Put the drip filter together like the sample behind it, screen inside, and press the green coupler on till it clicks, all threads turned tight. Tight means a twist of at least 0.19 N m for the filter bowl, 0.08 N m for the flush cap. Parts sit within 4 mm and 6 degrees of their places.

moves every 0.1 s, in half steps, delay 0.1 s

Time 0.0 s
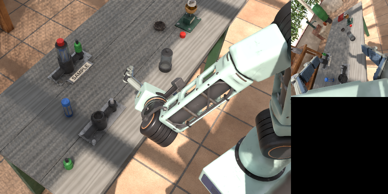C555 R514687397499549587589540479138e571586345

hold
B500498502
B501494507
B503488514
B504482521
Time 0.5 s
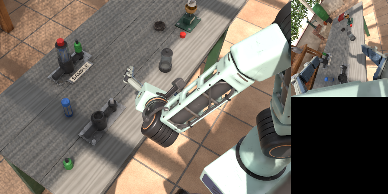C555 R514687397498549587589540480138e572586346

B505477528
B506473533
B507469538
B507467540
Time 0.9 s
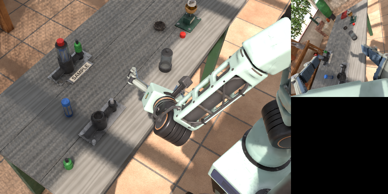C555 R517687398490549586591540488138e578586351

B507465542
B508465543
B508466541
B508468539
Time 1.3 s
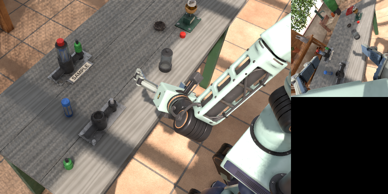C555 R520687399479549584592540500138e587586360

B507470536
B505474532
B504479526
B503484519
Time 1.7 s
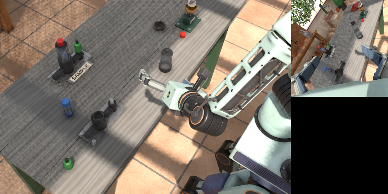C555 R523687400470549582591540509138e594586369

B502490512
hold
hold
hold
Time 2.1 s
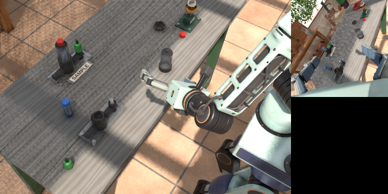C555 R524687400468549581591540512138e596586372

hold
hold
R486508503493502506500
R469518506485506515500
R444530513474514526500
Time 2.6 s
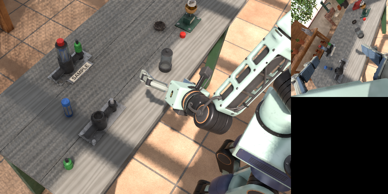C555 R522688400467550580590542511138e595586372

R422544514463520534500
R407552519455524539500
R398556519449528543500
R395558522444530543500
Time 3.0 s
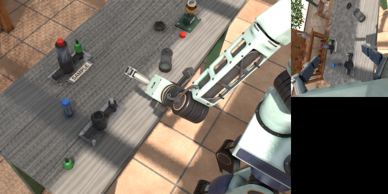C555 R507697403465561571577562485138e587588373

R395558520445532542500
R397558521445534537500
R395558520444534534500
R395558520443536532500
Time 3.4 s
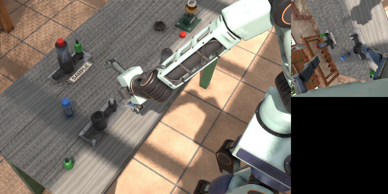C555 R484710408460575553547566441138e573594378

R395558520442540529500
R396556518443540526500
R395556520443540526500
R402554519446538520500
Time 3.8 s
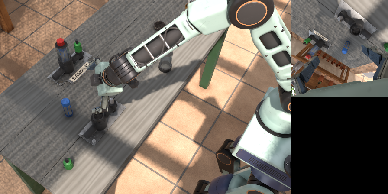C555 R461722412456584531511540409138e557605389

R414548517450534515500
R435536513462526512500
R459522508477516508500
R480508500488508503500
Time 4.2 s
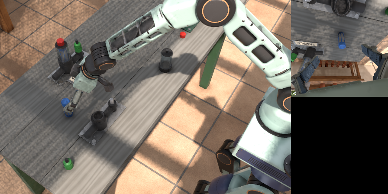C555 R443733417453587513483505402138e547620406

hold
hold
hold
R498506495502500501460
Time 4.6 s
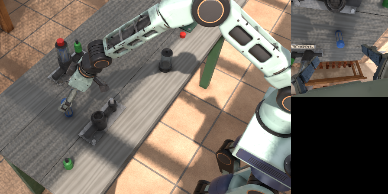C555 R440734417452587510479500402138e546623408

R496516489502500501460
R492532488502500501460
R489544495499500502460
R487548499499500502460
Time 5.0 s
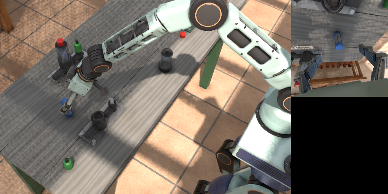C555 R440737415451587511479501402119e544625406

R488548502500500500460
R489534500500500500460
R495524502500500500472
R497510501
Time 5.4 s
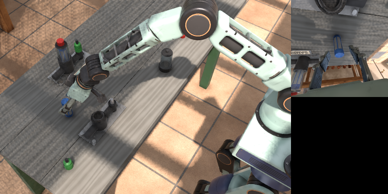C555 R437747415451587510479500402061e540632405

hold
hold
R500500500500500500480
hold
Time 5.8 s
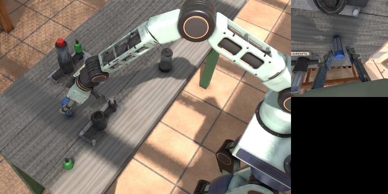C555 R437749415451587511479500402048e539633405

hold
hold
hold
hold
R502488501
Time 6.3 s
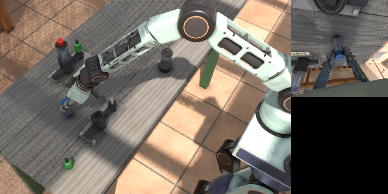C555 R436748415451586511479500402030e539633405

R502472501
R503448499
R511430496
R535424489500498500500
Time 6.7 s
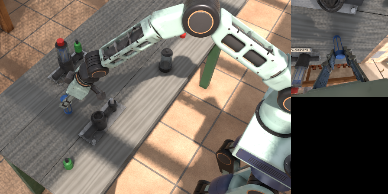C555 R437741415451586510479500402030e541629406

R562428483
R580442476501496498500e563422490
R591456472501496498500e566426487
R590472474e561438481
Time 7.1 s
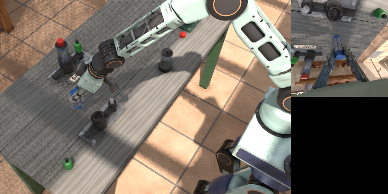C555 R451726411451586510482501402030e553613404

R581484474499498497500e551450478
R559494480499496497500
R535500489
R517502496
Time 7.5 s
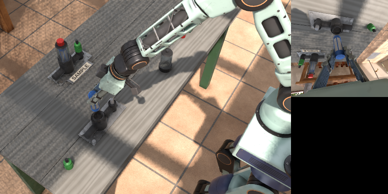C555 R467723406450586509484501401030e564602399

hold
hold
hold
R499512497498500499500
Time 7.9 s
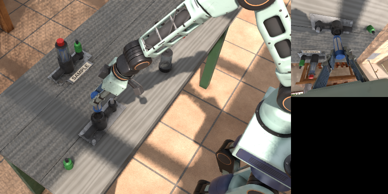C555 R468723406451587509484501401030e565601399

R498524495496500498500
R498536495
R498540495498500499500
R499538493
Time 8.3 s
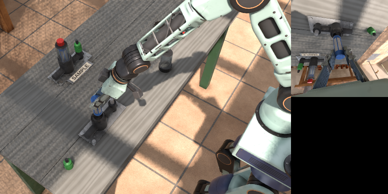C555 R468729405452587507483499401030e562603399

R498532499
R500526500
R500520500
R500514500
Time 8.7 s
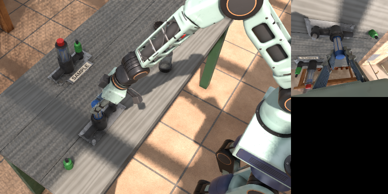C555 R467734404452587507484499401030e558606397

hold
hold
R502512501498498499516
hold
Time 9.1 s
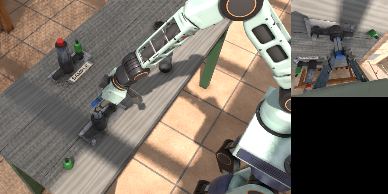C555 R467735404451587507484499401030e557606396

hold
hold
hold
R500500500
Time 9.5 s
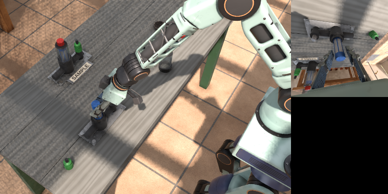C555 R467736404451587506484498401046e557607397

R503492499
R505476498
R514456502501500498500
R526436509502498496500
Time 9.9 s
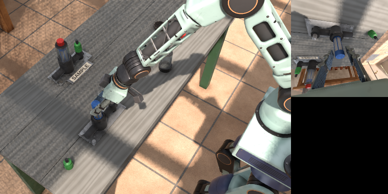C555 R468733404451587506485498401046e559606398

R545440532505492493506
R563468566508482486500
R575494589510474482508
R577502599509472480500
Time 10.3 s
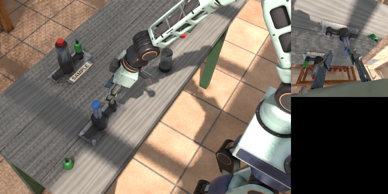C555 R479723414457590506494504400054e572599407

R582506599509470480505
R582506599509470480500
R580510598507470479505
R576510596507470479500e548522565
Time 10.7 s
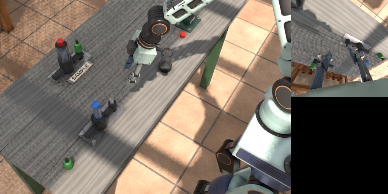C555 R497723435470595504517510402063e584601424

R580512598505470478504e546526559
R580514598504470480500e541526551
R577516594503470482505
R580518596503470482500
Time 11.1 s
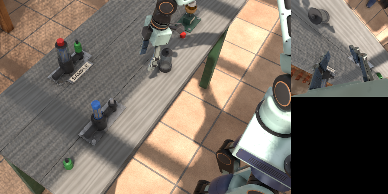C555 R514726456484599502541508409072e595606437

R577518594502470481504
R573518588502472481500
R559516571500476485500
R539510545500484489500
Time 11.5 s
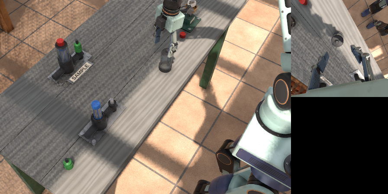C555 R531730476497600500561502420080e601613446

R520506524502492494500
R507502509
R501500503
hold
